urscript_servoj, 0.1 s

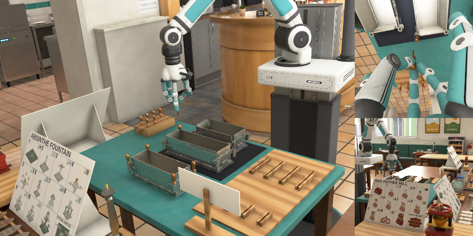R joints 35 24 107 0 49 34, 480 -296 1033, 0 -1 -100, 36 -93 1, 6, tips 0 -11 146, 89 -29 145, 7 8 146, -7 10 146, -92 -30 144. Torso joints 745. Base. Camera 1520 599 1497, -70 -61 -37, -62 78 -9
servoj([0.6122, 0.4194, 1.8603, -0.0076, 0.8583, 0.5960])
rq_move(245)
set_thumb([0.000, -0.011, 0.146])
set_index([0.089, -0.029, 0.145])
set_middle([0.007, 0.008, 0.146])
set_ring([-0.007, 0.010, 0.146])
set_little([-0.092, -0.030, 0.144])
set_torso([0.745])
set_base([0.000, 0.000, 0.0000])

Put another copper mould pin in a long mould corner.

servoj([0.4829, 0.4073, 1.8825, 0.0018, 0.8500, 0.5976])
rq_move(239)
set_thumb([0.000, 0.013, 0.128])
set_middle([-0.008, -0.011, 0.129])
set_ring([0.008, -0.010, 0.129])
set_little([-0.091, -0.029, 0.144])
